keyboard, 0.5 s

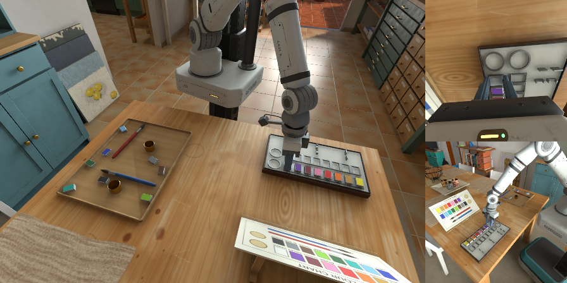R 248 531 451, 9 99 -12, 31 8 95, 29. Camera 574, 1 70 72, 100 -1 0

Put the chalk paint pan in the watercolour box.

> d1 f3 s2 i6 j5 x2
